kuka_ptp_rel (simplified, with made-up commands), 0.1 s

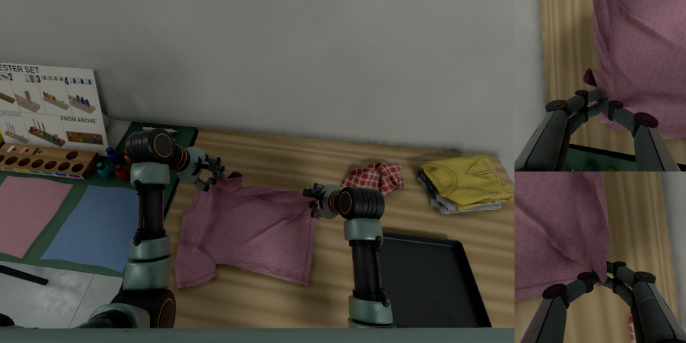R joints -8 -6 115 7 -77 10, 485 -169 858, 50 20 -84, 86 -25 45, 0, tips 0 -6 142, 12 7 145, -12 5 144. L joints 12 -6 110 20 -102 -14, 518 115 939, 29 -43 -86, -87 27 -42, 0, tips 0 6 143, 12 -6 145, -12 -5 144. Torso joints 760. Base. Head 0 54. Camera 125 0 1512, 58 0 -81, 0 -100 0

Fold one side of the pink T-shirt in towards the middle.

R: PTP_REL {A1 -0.86, A2 -0.11, A3 0.42, A4 0.14, A5 1.24, A6 -0.61}
L: PTP_REL {A1 -1.43, A2 0.91, A3 1.19, A4 1.35, A5 0.69, A6 0.02}
